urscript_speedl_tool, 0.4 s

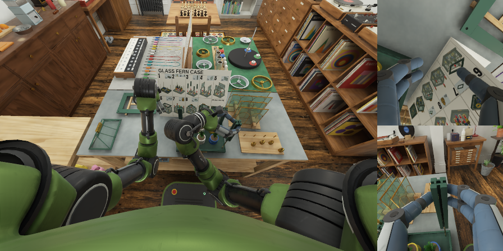R 182 428 252, 94 34 -3, -3 0 -100, 16, tips 0 -17 145, 12 17 146, -12 17 146. L -161 559 459, 13 98 12, -38 -6 92, 55, tips 0 36 145, 12 -36 147, -12 -36 146. Base. Camera 706, 0 86 51, 100 0 0

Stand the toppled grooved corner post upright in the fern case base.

speedl(in_tool([-0.180, -0.001, 0.065, 0.00, 0.00, 0.00]), a=5) # right
rq_move(252) # right
set_thumb([0.000, 0.000, 0.000]) # right
set_index([0.000, 0.000, 0.000]) # right
set_middle([0.000, 0.000, 0.000]) # right
speedl(in_tool([0.000, 0.000, 0.000, 0.00, 0.00, 0.00]), a=5) # left
rq_move(143) # left
set_thumb([0.000, 0.000, 0.000]) # left
set_index([0.000, 0.000, 0.000]) # left
set_middle([0.000, 0.000, 0.000]) # left
set_base([0.000, 0.000, 0.000])
